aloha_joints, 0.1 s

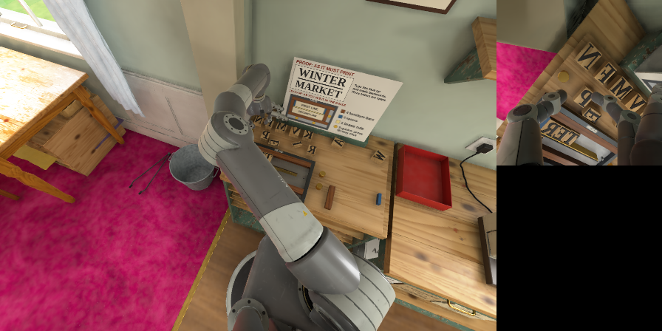R joints -65 75 -61 70 41 74 36, 659 368 95, 12 -5 -99, 60 -79 11, 44, tips 0 -34 176, 30 125 157, 0 33 178, -30 124 157. Torso joints 886. Base. Camera 3 180 878, 46 17 -87, 35 -94 0
[-1.127, 1.315, -1.072, 1.223, 0.710, 1.296, 0.627, 0.29, 0.000, -0.034, 0.176, 0.030, 0.125, 0.157, 0.000, 0.033, 0.178, -0.030, 0.124, 0.157, 0.886, 0.000, 0.000, 0.000]

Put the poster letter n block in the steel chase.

[-1.028, 1.414, -1.138, 0.985, 0.704, 1.446, 1.026, 0.29, 0.000, -0.034, 0.176, 0.030, 0.125, 0.157, 0.000, 0.032, 0.179, -0.030, 0.124, 0.158, 0.886, 0.000, 0.000, 0.000]
